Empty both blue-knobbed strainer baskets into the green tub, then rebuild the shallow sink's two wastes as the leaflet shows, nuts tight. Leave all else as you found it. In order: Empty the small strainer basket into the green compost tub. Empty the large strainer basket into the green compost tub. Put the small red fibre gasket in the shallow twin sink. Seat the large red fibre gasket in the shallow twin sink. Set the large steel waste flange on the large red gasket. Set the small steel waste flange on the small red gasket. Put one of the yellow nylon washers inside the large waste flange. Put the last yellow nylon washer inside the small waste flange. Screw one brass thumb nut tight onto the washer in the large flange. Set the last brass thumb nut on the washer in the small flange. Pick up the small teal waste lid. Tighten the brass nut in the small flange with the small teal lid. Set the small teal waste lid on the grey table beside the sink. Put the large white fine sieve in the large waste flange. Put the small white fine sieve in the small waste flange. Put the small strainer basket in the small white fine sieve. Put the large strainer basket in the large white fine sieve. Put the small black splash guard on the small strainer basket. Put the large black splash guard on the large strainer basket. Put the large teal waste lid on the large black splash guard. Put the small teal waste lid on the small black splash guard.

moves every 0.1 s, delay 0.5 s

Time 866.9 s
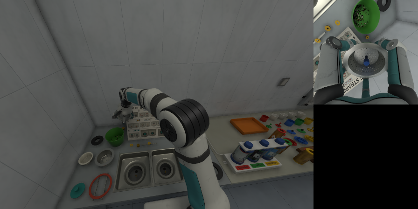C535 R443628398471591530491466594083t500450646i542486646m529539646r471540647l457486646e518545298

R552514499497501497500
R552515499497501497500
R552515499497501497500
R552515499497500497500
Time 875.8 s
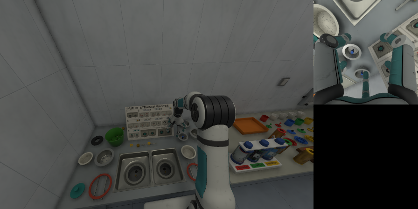C535 R538664399500600500492500600116t500434646i562480647m539553646r461553647l438480646e541549311

R498499498 B499554500
B500558500
B500560500
B500559500
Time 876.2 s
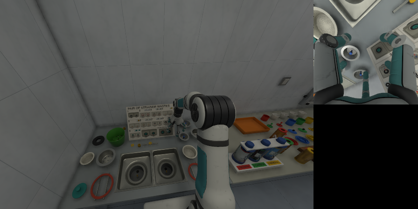C535 R538664399499600500492500600116t500434646i562480647m539553646r461553647l438480646e539549311

B499555500
B499549500
B499540500
B500530500
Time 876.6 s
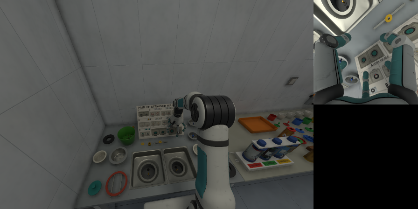C535 R538664399500600500492500600116t500434646i562480647m539553646r461553647l438480646e541549311

B500517500
B500506500
hold
hold
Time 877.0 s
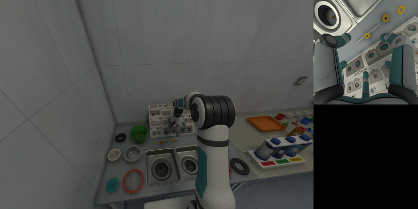C535 R539664399500600500492500600116t500434646i562480647m539553646r461553647l438480646e542549311

hold
hold
hold
hold
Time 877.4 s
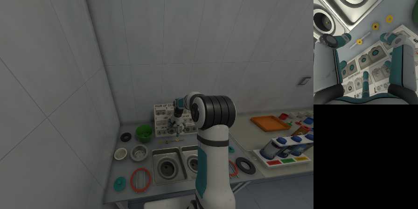C535 R539664399500600500492500600116t500434646i562480647m539553646r461553647l438480646e542549311

hold
R505500496t500499500i502499500m501501500r499501500l498499500
R510501493t500497500i503499500m502503500r498503500l497499500
R518502488i503499500l497499500
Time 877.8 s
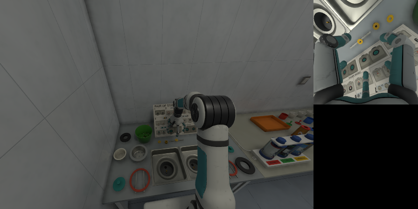C535 R538664399500600500492500600116t500434646i562480647m539553646r461553647l438480646e541549311

R526504482
R534506476
R540507473
R543507471
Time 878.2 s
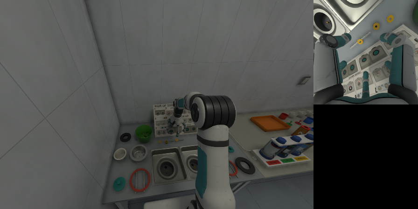C535 R539664398500600500492500600116t500434646i563480647m539553646r461553647l437480646e541549310

R543507470
R542507470
R542508471499501499500
R542507471
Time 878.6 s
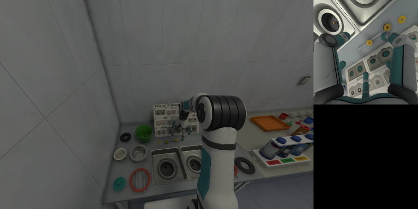C535 R550666391499600501492499600122t500431646i565479647m541556646r460556647l435479646e545546306

R542507470
R542507470
R542507471
R542508471
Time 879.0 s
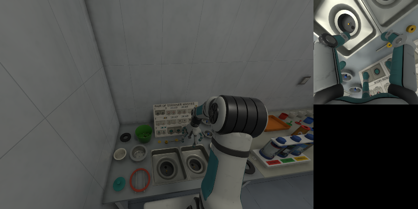C535 R568670378499600501492499600122t500431646i565479647m541556646r460556647l435479646e551543300

R542508471
R542507470
R542507470
R541508471
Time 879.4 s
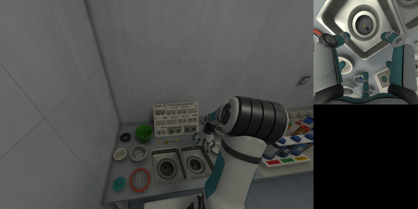C535 R587673366499600500493500600122t500431646i565479647m541556646r460556647l435479646e557542296

R539508473500501499500
R534507477
R526507481
R515508489
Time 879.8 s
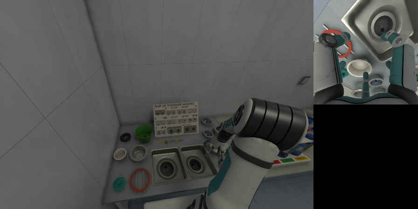C535 R605677353499600500493500600122t500431646i565479647m541556646r460556647l435479646e564543293

R506509495
R501506498
hold
hold
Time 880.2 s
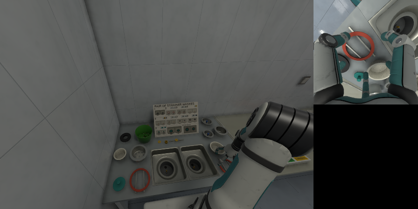C535 R622681341499600500494499600122t500431646i565479647m541556646r460556647l435479646e571545292

hold
hold
hold
hold
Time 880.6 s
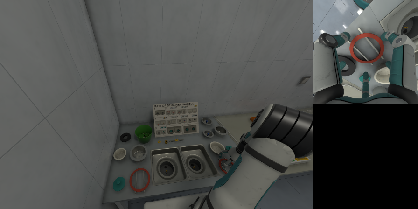C535 R627684338500600500494500600122t500431646i565479647m541556646r460556647l435479646e575546292

R498499500
hold
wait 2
R500503500
R499506500
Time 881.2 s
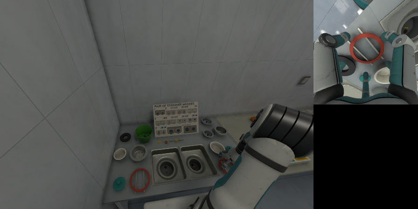C535 R626684338500600500494500600122t500431646i565479647m541556646r460556647l435479646e575546292

R498511499
R498515499
R499515499
R500512499500500500500
R499509499
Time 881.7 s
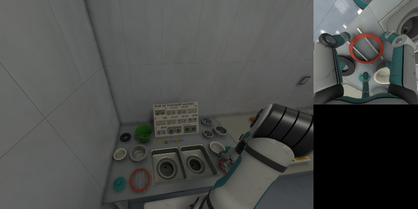C534 R626685339500600500494500600122t500431646i565479647m541556646r460556647l435479646e575547293

R499507500
hold
R500500499
R500499499t500504500i499500500m499498500r501499500l502501500
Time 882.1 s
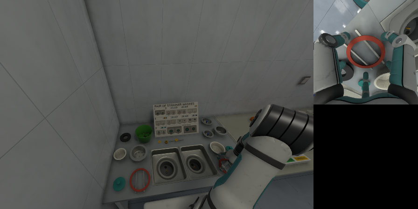C535 R626691339500600500494500600122t500431646i565479647m541556646r460556647l435479646e578549295

Rt500508500i496501500m497496500r503496500l505502500
Rt500506500
Ri496501500m497496500r503496500l505501500
Rt500496500i496501500m497496500r500499500l505501500
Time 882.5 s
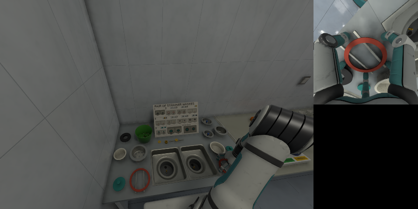C535 R625694339500600500494500600122t500431646i565479647m541556646r460556647l435479646e579551297

Ri496502500m499500500l501500500
Rt500499500i499500500m499499500r501499500l501501500
Rt500504500i495502500m496495500r504495500l507503500
Rt500505500i494502500m495493500r505494500l508503500
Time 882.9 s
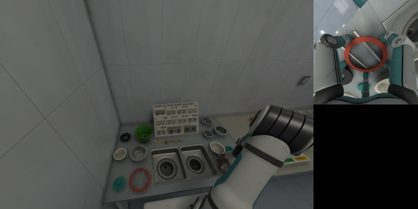C535 R626694339500600500494500600113t500437646i562480647m539553646r462553647l439480646e579551297

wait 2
R499497499
R499493499
R500489499i494503500
R500486500
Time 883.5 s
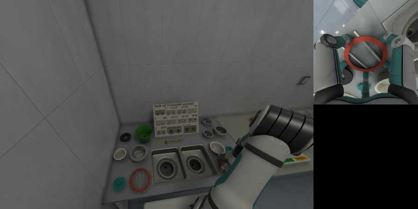C535 R626694339500600500494500600111t500436646i560480647m538551646r463552647l440480646e579551297

R500488500
R499491499
hold
Rm495495500
hold
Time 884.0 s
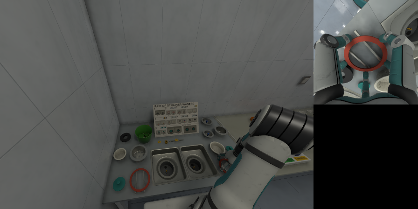C535 R625691338500600500494500600111t500436646i560480647m538551646r463551647l440480646e578549296

R500499500
R500498500
R500495500
R499490500i494502500
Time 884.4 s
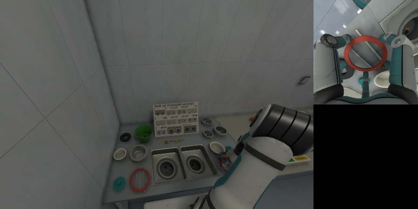C535 R625688338500600500494500600111t500436646i560480647m538551646r463551647l440480646e576548294

R495482500
R489478502m496495500
R479482506r503495500
R469491510
R461502512
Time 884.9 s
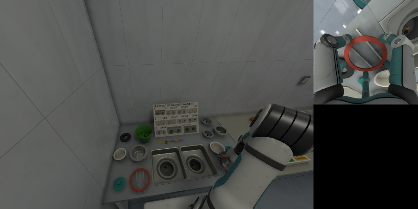C535 R626686339500600500494500600111t500436646i560480647m537551646r463551647l440480646e576547294

R457509513
R456512514
R456513514
R455514513
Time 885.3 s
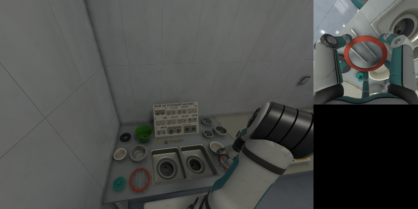C534 R621679340500600500494500600111t500436646i560480647m538551646r463551647l440480646e570544290

R457514513
R461520512
R467526510
R478528506
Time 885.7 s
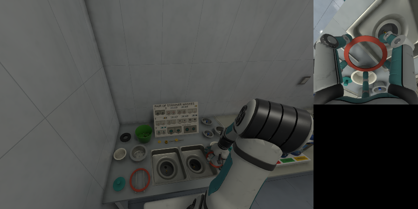C535 R600683347501600500494500600111t500436646i560480647m538551646r462551647l440480646e563542292

R489526503
R496519501i494503500
R499512499r504495500
R500505499
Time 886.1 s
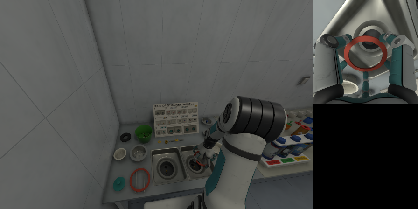C535 R582691353501600500494500600111t500436646i560480647m538551646r462551647l440480646e559544299

hold
hold
hold
hold
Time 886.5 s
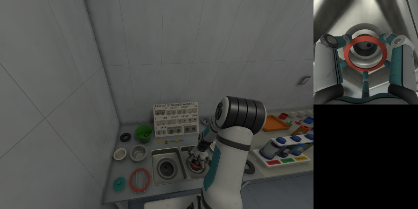C535 R577702354500600500494500600111t500436646i560480647m538551646r462551647l440480646e559549308

Ri494502500
hold
R501499499
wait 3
R501504497
R501510496
R500514497
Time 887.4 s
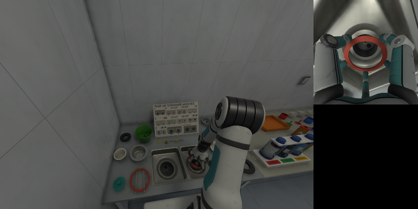C535 R577703354500600500494500600111t500436646i560480647m538551646r463551647l440480646e560550309

R500516499
R500514499
R500510499
Rl507504500
hold
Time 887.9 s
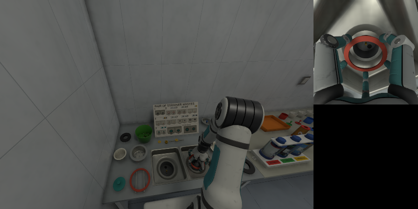C535 R578705354500600500494500600111t500436646i560480647m538551646r463551647l440480646e561551311

hold
Rt500501500i497501500m498497500r502498500l504501500
R500498499t500499500i500501500m499500500r500499500l500499500
Ri501500500m500501500r499500500
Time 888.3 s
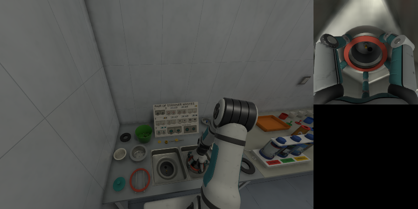C535 R578711353500600500494500600111t500436646i560480647m538551646r463551647l440480646e563555315

R500497499t500499500m500501500r499501500l499500500
Rt500499500i501500500m501501500l499500500
R500497499t500498500i501499500m501501500r499502500l498500500
Rt500498500i502499500m502502500r499502500l498500500
Ri502499500l498500500
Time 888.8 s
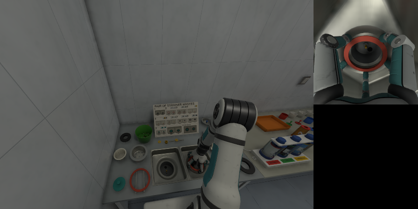C535 R577711353500600500494500600113t500435646i561480647m538551646r462552647l439479646e563555315

Ri502500500m501502500
hold
hold
R501495499
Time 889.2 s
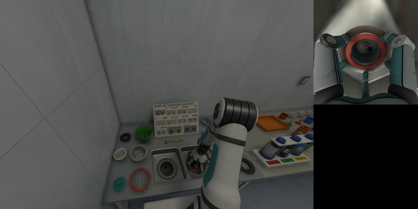C535 R577710353500600500494500600116t500434646i562479647m539553646r461553647l438479646e562554315

R501488499
R500478499
R498469499
R492462497
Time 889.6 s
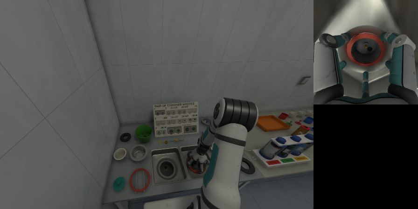C535 R577710353500600500494500600118t500433646i564479647m540554646r461554647l436479646e562554315

R484461494t500499500i501500500r499501500l499500500
R471469490t500495500i505499500m502504500r497504500l495499500
R460480486t500492500i508498500m504506500r495507500l492498500
R454488484t500491500i509497500m506508500r495508500l491497500
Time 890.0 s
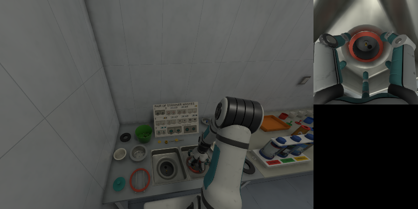C535 R577703353500600500494500600118t500433646i564479647m540554646r461554647l436479646e561551311

R452493484
R452495483r498503500
R452495483
R452494484
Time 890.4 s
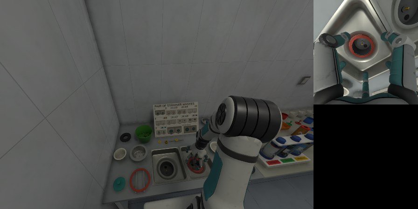C535 R570690351500600500494500600121t500431646i565479647m540555646r460555647l435479646e553542297

R452494484
R452495484
R452495484
R451494484
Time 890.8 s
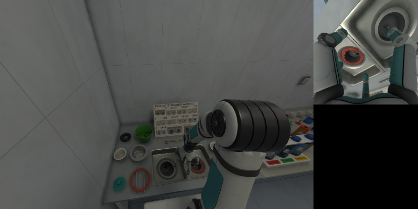C535 R547685343501600500494500600139t500423647i573476647m546563647r455563647l427476647e544538288

R451494484
R452494484
R452495484
R451495485
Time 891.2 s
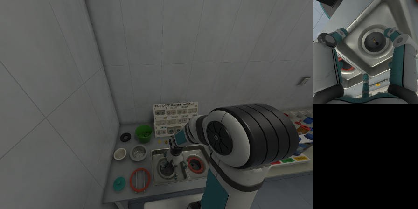C534 R525683337501600500494500600140t500422646i574476647m546563647r454563647l426476647e539536281

R452494485
R453494485
R456497485
R466505488
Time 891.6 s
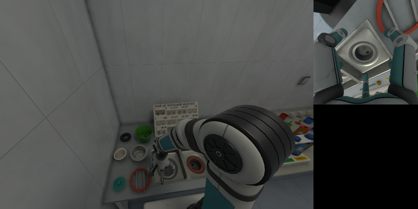C534 R504680330501600500494500600140t500422646i574476647m546563647r454563647l426476647e535536277

R477512493
R488513497
R496511499
R500506499
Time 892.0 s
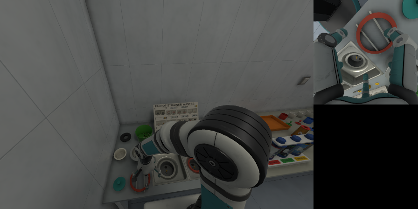C534 R483678323501600501494500600140t500422646i574476647m546563647r454563647l426476647e529537277

hold
hold
hold
hold
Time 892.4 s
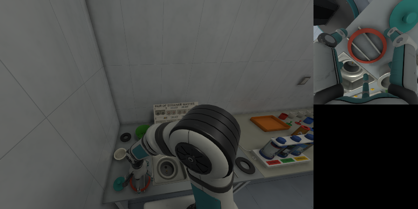C534 R474683320501600500494500600140t500422646i574476647m546563647r454563647l426476647e522539280

R500502500
R499506501
R499511501
R499515501
R499515501
R501512500
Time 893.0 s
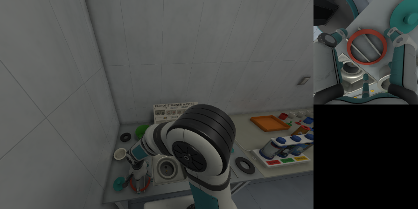C534 R474684320500600500494500600140t500422646i574476647m546563647r454563647l426476647e520539281

R501509499
R501507499
hold
hold
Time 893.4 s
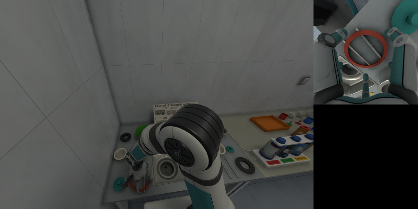C534 R473689321500600500494500600140t500422646i574476647m546563647r454563647l426476647e516541285

Rt500504500i499500500m499499500r501499500l502500500
Rt500507500i496501500m497496500r502496500l505501500
Rl505502500
Rt500503500i496501500m497496500r503496500l505502500
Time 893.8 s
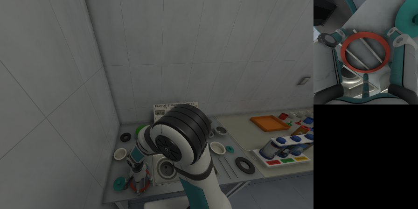C534 R473694321500600500494500600140t500422646i574476647m546563647r454563647l426476647e513543287

Rt500496500i496501500m497496500r503496500l505502500
Ri496501500m499500500r500501500l501500500
Rt500499500i499501500m498498500r501499500l503501500
Rt500505501i494503501m495494501r504494501l508503501
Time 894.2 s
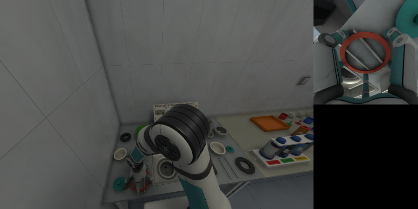C534 R473694321500600500494500600133t500427646i572477647m544561647r456561647l429477646e513543288

Rm495493501r505493501
hold
hold
R501497500
R501494500
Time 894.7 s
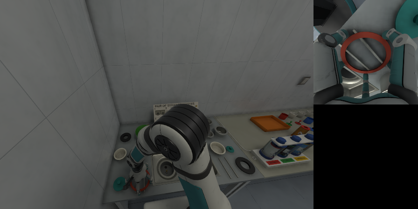C534 R473694321500600500494500600132t500425647i569477647m543559646r456560647l431477646e513543288

R501489499
R501486499
R501487500
R501492500
R501496500
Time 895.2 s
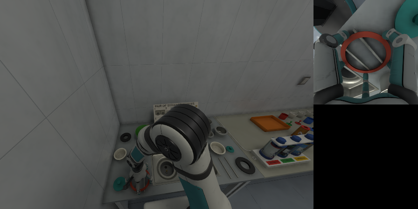C534 R473693321500600500494500600129t500427647i569477647m543558646r457558647l432477646e513543287

hold
R501499499
hold
R501498499
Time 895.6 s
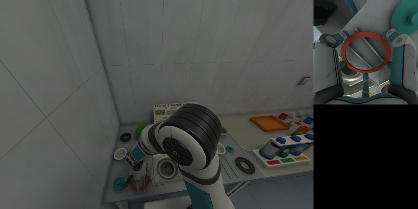C534 R473688321500600500494500600129t500427647i569477647m543558646r457558647l432477646e517541285

R501494500
R503488501r504495501
R508479503500499501500
R515473507500497500500
R527478514500496500500
R538488521500496500500
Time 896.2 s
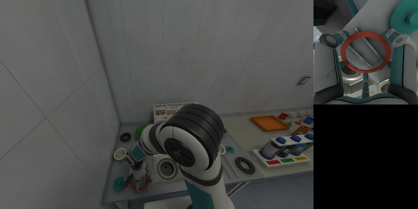C534 R473687321500600500494500600129t500427647i569477647m543558646r457558647l432477646e517541284

R545496524500496500500i494502501
R547501526500496499500m495495501
R548503526500496499500
R548504526501496499500t500504500i495502500m497495500r503496500l506502500
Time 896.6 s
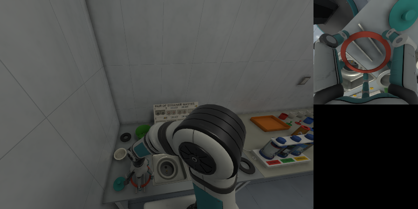C534 R476679322500600500492500600129t500427647i569477647m543558646r457558647l432477646e525538279

R547509525501496499500t500499499i502500499m501500499r499502499l500500499
R537511519501496499500t500502499i500500499m499498499r500500499l502501499
R519506510t500504499i498501499m497497500r501498499l504502500
R505501502t500506500m497496500l505502500
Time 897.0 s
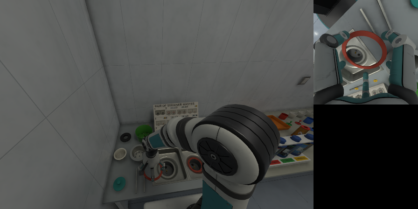C534 R494677332499600499485501599122t500429647i565478648m540555647r460555648l436479647e532536278

Rt500506500i496501500m497496500r503496500l505502500
R501499499500500500500i495501500m497496500r503496500l505501500
Rt500503500i495501500m497496500r503496500l505501500
Rt500503500i495502500m497496500r503496500l505501500
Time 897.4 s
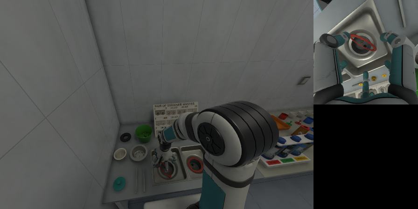C535 R513680342499600500479500598118t500431647i563479647m538552647r461554647l440480646e535537283

Rt500504500i495502500m497496500r503496500l505502500
Rt500505500i495502500m497496500r503496500l505502500
Rt500505500i495502500m497496500r503496500l505502500
Rt500505500i495502500m497496500r503496500l505502500
